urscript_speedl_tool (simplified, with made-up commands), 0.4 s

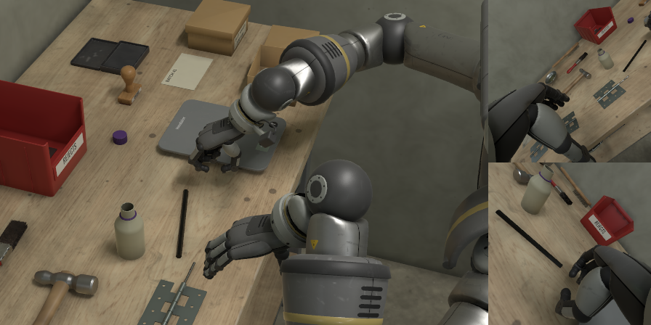R -28 962 1096, 0 100 0, -100 0 2, 11, tips 14 23 91, 15 56 91, 5 37 63, -8 34 56, -18 33 50. L 31 779 698, 0 100 0, 95 0 -30, 81, tips 13 10 103, 18 -89 104, 3 -90 105, -11 -90 102, -24 -88 86. Camera 1007, 2 65 76, 100 -3 0

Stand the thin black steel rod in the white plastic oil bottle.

right: speedl(in_tool([0.035, 0.112, 0.065, 0.00, 0.00, 0.00]), a=5)
right: rq_move(222)
right: set_thumb([0.000, 0.000, 0.000])
right: set_index([0.000, 0.000, 0.000])
right: set_middle([0.000, 0.000, 0.000])
right: set_ring([0.000, 0.000, 0.000])
right: set_little([0.000, 0.000, 0.000])
left: speedl(in_tool([0.000, 0.000, 0.000, 0.00, 0.00, 0.00]), a=5)
left: rq_move(0)
left: set_thumb([0.000, 0.000, 0.000])
left: set_index([0.000, 0.000, 0.000])
left: set_middle([0.000, 0.000, 0.000])
left: set_ring([0.000, 0.000, 0.000])
left: set_little([0.000, 0.000, 0.000])
